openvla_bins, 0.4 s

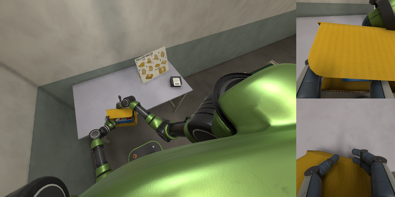R -245 71 953, -17 12 98, 92 -34 20, 31, tips 0 -24 146, 12 24 146, -12 24 146. L -296 149 862, -6 -46 89, 100 -6 4, 29, tips 0 24 146, 12 -22 147, -12 -23 147. Base. Camera 972, 0 -50 -87

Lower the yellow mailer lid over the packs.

130 137 137 128 128 128 61 128 128 128 128 128 128 128 128 128 127 128 128 128 128 128 62 128 128 128 128 128 128 128 128 128 128 128 128
